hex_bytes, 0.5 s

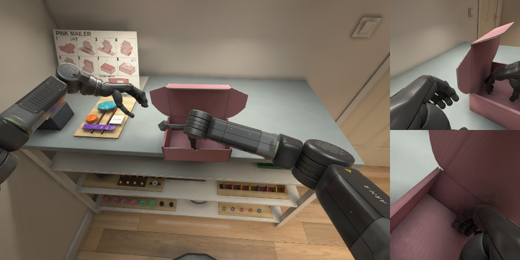R -4 532 445, -1 100 0, 4 0 100, 60, tips 15 9 124, 22 85 125, 4 83 124, -12 84 122, -27 87 109. L -210 415 501, 51 82 -26, -65 16 -74, 47, tips 15 -16 124, 21 -78 126, 4 -78 125, -13 -79 122, -27 -81 109. Base. Head 2 45. Camera 1409, 0 72 69, 100 0 0

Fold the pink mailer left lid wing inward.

80080080080080080059580080B80C7FA80D80C80181680C8008008008008008007235847B79C3A1047181A800800800800800800800800800800800800800800800800800800800800
